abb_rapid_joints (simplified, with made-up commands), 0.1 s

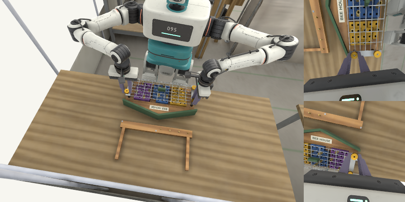R joints 94 40 -82 106 -85 99 -123, 438 -162 149, 1 0 -100, 15 -99 0, 26. L joints 118 51 -116 122 103 -78 -12, 377 205 112, 0 -1 -100, -98 -21 0, 26. Torso joints 332. Base. Camera 882 58 878, -49 -9 -87, -24 97 4
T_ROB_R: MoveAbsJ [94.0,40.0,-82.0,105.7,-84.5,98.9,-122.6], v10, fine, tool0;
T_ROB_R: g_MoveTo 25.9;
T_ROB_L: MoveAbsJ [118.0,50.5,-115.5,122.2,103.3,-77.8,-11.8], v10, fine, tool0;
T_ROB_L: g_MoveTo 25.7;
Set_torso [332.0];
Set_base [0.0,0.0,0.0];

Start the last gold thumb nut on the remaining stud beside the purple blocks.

T_ROB_R: MoveAbsJ [93.9,42.0,-82.7,110.2,-83.8,98.1,-133.2], v200, fine, tool0;
T_ROB_R: g_MoveTo 0.3;
T_ROB_L: MoveAbsJ [115.7,51.1,-113.2,122.1,102.2,-79.1,-39.1], v100, fine, tool0;
T_ROB_L: g_MoveTo 0.2;
Set_base [0.2,0.1,0.0];
